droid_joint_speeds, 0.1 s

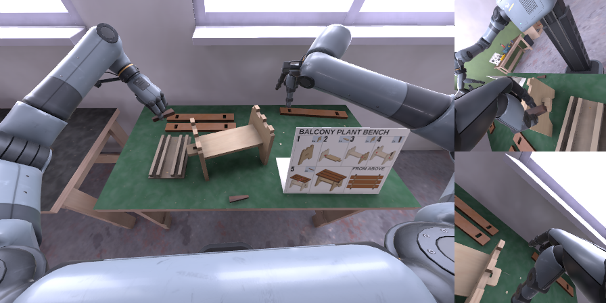R joints 56 76 -49 114 60 -70 54, 628 -250 1102, 1 0 -100, 100 0 1, 69, tips 17 -13 122, 29 101 125, 6 44 75, -13 41 67. L joints 59 55 -35 78 113 -103 -91, 586 226 1062, 10 -10 -99, 59 80 -2, 3, tips 16 -33 124, 25 -59 125, 6 -45 64, -14 -43 57. Torso joints 697. Base. Camera 123 -4 1442, 59 -3 -81, -6 -100 0

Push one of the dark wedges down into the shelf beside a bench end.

[-0.01, 0.02, 0.01, 0.02, 0.01, 0.01, 0.00, 0.28, 0.000, 0.000, 0.000, 0.000, 0.000, 0.000, 0.000, 0.000, 0.000, 0.000, 0.000, 0.000, -0.27, 0.11, 0.23, 0.61, -0.01, 0.59, 0.18, 1.00, 0.000, 0.000, 0.000, 0.000, 0.000, 0.000, 0.000, 0.000, 0.000, 0.000, 0.000, 0.000, 0.000, 0.000, 0.000, 0.00]
